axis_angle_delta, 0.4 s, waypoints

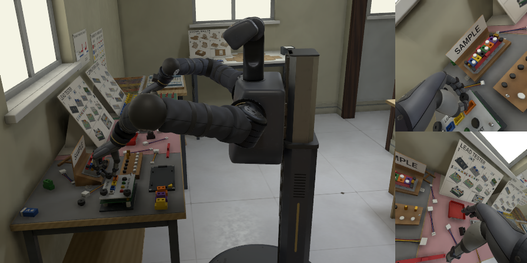R 489 -227 172, 0 0 -100, 97 -26 0, 96, tips 15 -12 123, 21 106 124, 4 106 125, -13 107 122, -28 104 102. L 543 165 71, 1 0 -100, -100 3 -1, 18, tips 16 -30 124, 24 -62 125, 6 -63 125, -10 -40 65, -21 -39 58. Base. Camera 35 1300 659, 15 -92 -35, -99 -15 -4

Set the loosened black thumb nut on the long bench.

right position: 0.0 0.1 0.0
left position: 0.1 0.1 0.1; rotation: -0.05 0.01 1.00 3.8; gripper: 0.3; thumb: -0.1 -0.7 -0.2; index: -0.1 0.3 -0.1; middle: 0.0 0.2 -0.1; ring: 0.0 0.0 -0.4; little: 0.1 0.0 -0.4
